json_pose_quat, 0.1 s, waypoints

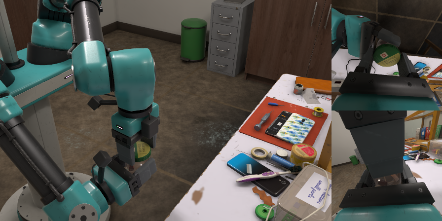R 716 -199 852, 23 96 17, 97 -23 0, 56. L 715 -208 891, 0 1 -100, 7 100 1, 61. Camera 1073 -654 1355, -45 71 -54, 84 54 0
{"right": {"position": [0.716, -0.199, 0.852], "rotation": [0.473, -0.505, -0.399, -0.601], "gripper": 0.056}, "left": {"position": [0.715, -0.208, 0.891], "rotation": [0.002, -0.034, -0.999, -0.003], "gripper": 0.061}}

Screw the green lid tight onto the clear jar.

{"right": {"rotation": [0.473, -0.506, -0.399, -0.601], "gripper": 0.046}, "left": {"rotation": [0.002, -0.142, -0.990, -0.003], "gripper": 0.051}}
